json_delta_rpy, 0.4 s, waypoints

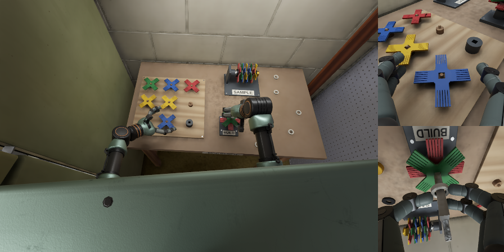R 481 -234 97, 39 7 -92, 9 99 12, 18, tips 0 -20 130, 12 18 131, -12 13 130. L 500 84 52, 54 -70 -47, -82 -56 -9, 113, tips 0 66 145, 12 -64 147, -12 -65 147. Base. Head -4 66. Camera 112 -4 809, 41 -3 -91, -7 -100 0

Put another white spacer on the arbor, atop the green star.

{"right": {"position": {"x": 0.0, "y": 0.1, "z": -29.3}, "rotation": {"roll": 0.0, "pitch": -0.1, "yaw": 0.0}, "grip": 0.12, "thumb": {"thumb_x": 0.0, "thumb_y": 2.0, "thumb_z": -0.9}, "index": {"index_x": 0.0, "index_y": -3.0, "index_z": -1.3}, "middle": {"middle_x": 0.0, "middle_y": 1.0, "middle_z": 0.0}}, "left": {"position": {"x": 0.1, "y": -0.2, "z": 0.0}, "thumb": {"thumb_x": 0.0, "thumb_y": 0.4, "thumb_z": 0.0}, "index": {"index_x": 0.0, "index_y": 0.0, "index_z": 0.6}, "middle": {"middle_x": 0.0, "middle_y": 0.1, "middle_z": 0.0}}, "base": {"forward": 0.0, "left": -0.1, "turn_left": 0.0}, "head": {"pan": 0.2, "tilt": 0.0}}
